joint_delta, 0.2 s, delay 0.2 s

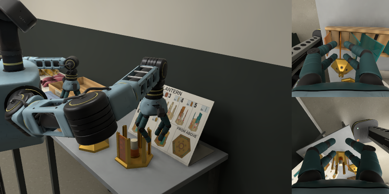R joints 126 66 -113 111 -73 95 53, 427 -291 271, 0 0 -100, -98 18 0, 22, tips 18 -19 131, 19 20 131, -19 19 131, -19 -19 131. L joints 106 106 -109 129 -92 95 39, 293 407 144, -11 -3 -99, 96 26 -11, 14, tips 19 15 131, 19 -15 131, -19 -15 131, -19 15 131. Torso joints 699. Base. Camera 61 -1004 704, 40 84 -35, 90 -43 1

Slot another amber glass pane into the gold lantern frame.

R500500500500500500500499t500500500i500500500m500500500r500499500 L495504496501496490497497t500498500i500503500m500502500r500498500 B500500500
